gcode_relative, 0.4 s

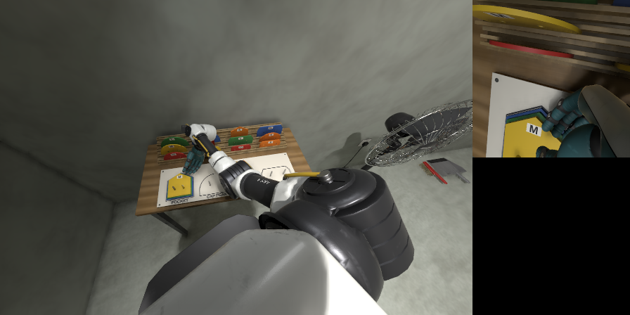R 525 -84 50, -37 86 -36, 48 -16 -86, 19, tips 15 31 125, 21 64 126, 4 65 126, -13 67 122, -27 65 109. Base. Head -37 55. Camera 52 -46 727, 46 -35 -82, -60 -80 0

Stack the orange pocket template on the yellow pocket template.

G91 G1 X-12.6 Y-32.5 Z51.7 A-4.9 B-6.0 C0.4 S17.4
M100 (middle) 0.2 -1.4 -0.3
M100 (ring) 0.2 -5.1 -1.2
